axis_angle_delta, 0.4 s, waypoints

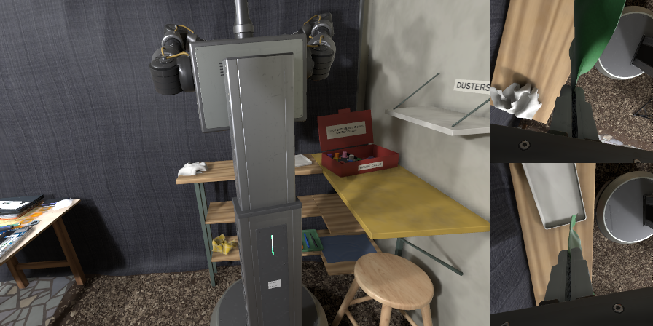R 439 -205 336, 0 0 -100, -100 -2 0, 3. L 436 8 336, 0 0 -100, -100 -2 0, 2. Base. Camera -844 165 548, 92 -14 -36, -18 -98 -8

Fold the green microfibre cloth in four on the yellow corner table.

right position: 0.0 0.0 -0.1; rotation: -0.70 -0.01 -0.71 0.2; gripper: 0.1
left position: 0.0 0.0 0.0; rotation: 0.04 0.97 0.23 0.5; gripper: 0.2
base: 0.1 0.0 -1.4
